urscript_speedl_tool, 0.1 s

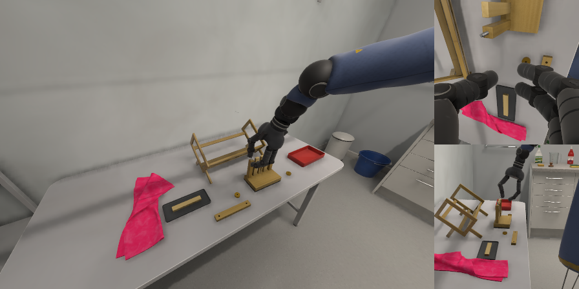R 156 383 496, -30 93 19, 39 31 -87, 24, tips 0 -23 176, 15 24 178, -15 23 178. Base. Camera 597, 0 53 85, 100 0 0

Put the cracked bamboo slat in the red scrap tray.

speedl(in_tool([0.193, -0.112, -0.064, -0.47, -0.92, 0.17]), a=5)
rq_move(212)
set_thumb([0.000, 0.000, 0.000])
set_index([0.000, 0.000, 0.000])
set_middle([0.000, 0.000, 0.000])
set_base([0.000, 0.000, 0.00])
